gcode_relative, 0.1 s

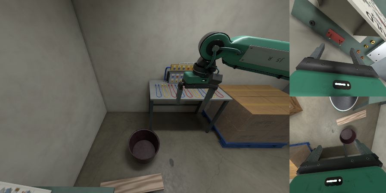R 458 -204 623, 0 0 -100, 0 100 0, 110. L 40 843 205, -1 0 -100, -88 -47 0, 86. Base. Camera 140 1 879, 81 -1 -59, -1 -100 0

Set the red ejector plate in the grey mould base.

T2 G91 G1 X-0.1 Y2.7 Z-14.5 A0.2 B0.0 C3.2 S86.0
